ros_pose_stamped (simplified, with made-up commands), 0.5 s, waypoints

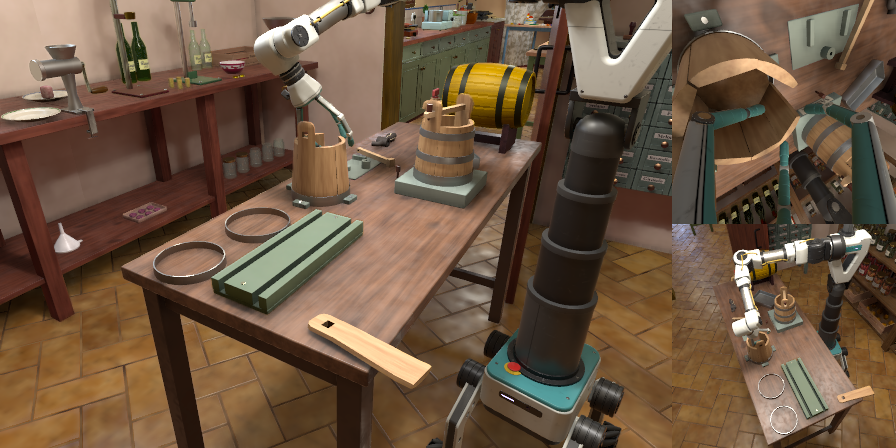R 200 -574 142, -44 32 -84, -69 47 55, 69, tips 0 -40 200, 36 21 199, -35 21 199. Base. Camera 1121 230 517, -67 -59 -45, -66 75 0
pose: {position: {x: 0.2000, y: -0.5744, z: 0.1416}, orientation: {x: 0.446, y: -0.848, z: -0.257, w: 0.125}}
gripper: {position: 0.0689}
thumb: {thumb_x: 0.0000, thumb_y: -0.0400, thumb_z: 0.1997}
index: {index_x: 0.0357, index_y: 0.0211, index_z: 0.1994}
middle: {middle_x: -0.0354, middle_y: 0.0208, middle_z: 0.1995}
base: {forward: 0.0000, left: 0.0000, turn_left: 0.000}

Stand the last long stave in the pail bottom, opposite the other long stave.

pose: {position: {x: 0.2063, y: -0.5574, z: 0.1891}, orientation: {x: 0.419, y: -0.866, z: -0.245, w: 0.117}}
gripper: {position: 0.0724}
thumb: {thumb_x: 0.0000, thumb_y: -0.0430, thumb_z: 0.1997}
index: {index_x: 0.0371, index_y: 0.0216, index_z: 0.1995}
middle: {middle_x: -0.0368, middle_y: 0.0212, middle_z: 0.1996}
base: {forward: -0.0001, left: -0.0002, turn_left: 0.000}
